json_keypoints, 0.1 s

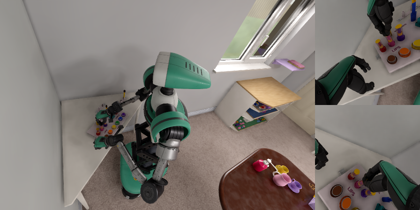R 393 -91 92, 1 1 -100, 98 -18 1, 0, tips 14 43 124, 23 50 125, 6 49 124, -10 40 59, -21 40 54. L 373 74 62, 0 -1 -100, -90 43 0, 38, tips 15 -21 125, 24 -73 126, 6 -73 126, -10 -40 66, -21 -39 60. Base. Camera 292 571 1019, -28 -66 -70, -96 16 23
{"right": {"points": [391.5, -92.9, 211.6, 383.0, -89.5, 91.5, 402.6, -93.0, 91.7], "thumb": [14.4, 42.6, 123.7], "index": [23.1, 49.7, 125.1], "middle": [5.6, 49.1, 124.4], "ring": [-10.1, 39.9, 59.0], "little": [-21.3, 39.8, 53.5]}, "left": {"points": [372.5, 75.2, 181.7, 346.7, 86.9, 61.6, 398.8, 62.0, 61.9], "thumb": [14.8, -20.5, 124.6], "index": [23.8, -73.2, 126.0], "middle": [6.2, -73.4, 125.7], "ring": [-10.2, -39.7, 66.2], "little": [-21.2, -38.8, 59.7]}, "base": [0.0, 0.0, 0.000]}

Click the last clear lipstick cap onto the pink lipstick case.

{"right": {"points": [392.7, -94.2, 207.3, 382.9, -91.5, 87.3, 402.6, -95.1, 87.3], "thumb": [15.9, 50.1, 120.7], "index": [22.6, 47.2, 123.6], "middle": [5.6, 47.6, 122.9], "ring": [-10.3, 40.0, 60.2], "little": [-20.8, 39.7, 53.4]}, "left": {"points": [374.5, 74.5, 181.4, 348.5, 86.3, 61.4, 400.7, 61.4, 61.5], "thumb": [14.7, -20.1, 124.6], "index": [23.8, -73.3, 126.0], "middle": [6.1, -73.4, 125.7], "ring": [-10.3, -39.8, 66.2], "little": [-21.3, -39.2, 59.3]}, "base": [0.1, -0.1, 0.000]}
